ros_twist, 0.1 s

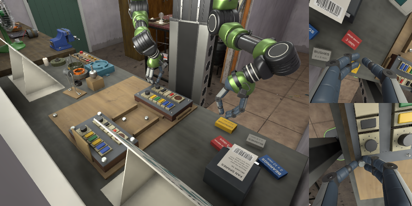R 232 -23 66, 3 0 -100, 98 -21 3, 13, tips 0 -15 145, 12 14 146, -12 15 147. L 371 376 129, 18 -16 -97, 19 -96 20, 5, tips 0 12 146, 12 -10 147, -12 -10 147. Base. Camera 941 479 558, -66 -48 -59, -57 82 -3

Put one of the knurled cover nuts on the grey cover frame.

right_twist: {linear: {x: 0.000, y: 0.000, z: 0.000}, angular: {x: 0.00, y: 0.00, z: 0.00}}
right_gripper: {position: 0.016}
right_thumb: {thumb_x: 0.000, thumb_y: -0.011, thumb_z: 0.001}
right_index: {index_x: 0.000, index_y: 0.000, index_z: 0.000}
right_middle: {middle_x: 0.000, middle_y: 0.000, middle_z: 0.000}
left_twist: {linear: {x: 0.000, y: 0.000, z: 0.000}, angular: {x: 0.00, y: 0.00, z: 0.00}}
left_gripper: {position: 0.005}
left_thumb: {thumb_x: 0.000, thumb_y: 0.000, thumb_z: 0.000}
left_index: {index_x: 0.000, index_y: 0.000, index_z: 0.000}
left_middle: {middle_x: 0.000, middle_y: 0.000, middle_z: 0.000}
cmd_vel: {linear: {x: 0.000, y: 0.000}, angular: {z: 0.00}}
